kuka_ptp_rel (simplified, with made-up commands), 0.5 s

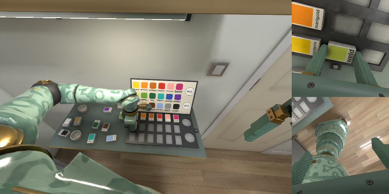R joints 107 50 -72 132 -111 131 -140, 294 -186 346, 0 0 -100, 0 -100 0, 110. L joints 60 52 -84 116 -147 97 146, 367 221 28, 0 -1 -100, -94 -35 0, 47. Torso joints 428. Base. Head 24 46. Camera 112 33 566, 63 28 -72, 41 -91 0

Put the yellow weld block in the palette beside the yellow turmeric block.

L: PTP_REL {A1 -0.39, A2 -0.06, A3 0.00, A4 -0.30, A5 -0.23, A6 -0.48, A7 0.07}
L: GRIP(61.9)
